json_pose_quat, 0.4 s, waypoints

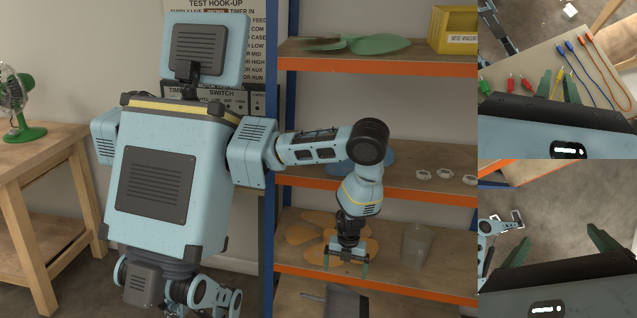R 104 -545 712, 0 -1 -100, 1 -100 1, 110. L 420 226 901, -54 40 -74, 58 81 1, 24. Base. Camera -915 -597 1611, 83 34 -44, 37 -93 -3
{"right": {"position": [0.104, -0.545, 0.712], "rotation": [0.005, 1.000, 0.003, -0.002], "gripper": 0.110}, "left": {"position": [0.420, 0.226, 0.901], "rotation": [0.342, -0.284, -0.888, -0.114], "gripper": 0.024}, "base": [0.000, 0.000, 0.000]}

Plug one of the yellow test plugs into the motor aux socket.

{"right": {"position": [0.104, -0.545, 0.713]}, "left": {"position": [0.437, 0.221, 0.897], "rotation": [0.330, -0.352, -0.865, -0.139]}}
